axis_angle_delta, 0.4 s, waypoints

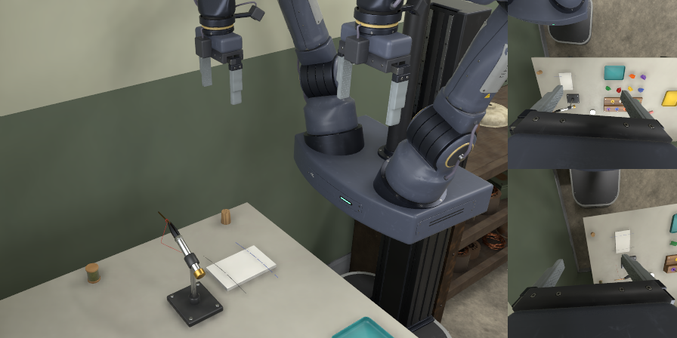R 442 -63 1135, -2 2 -100, -4 100 2, 110. L 351 276 1210, 0 0 -100, 0 100 0, 110. Camera 926 882 1567, -44 -74 -51, -86 51 0

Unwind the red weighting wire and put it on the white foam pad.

right position: 1.3 2.8 -3.2; rotation: 0.44 0.23 0.87 23.1
left position: 0.0 0.0 0.0; rotation: 0.65 -0.76 -0.02 0.1
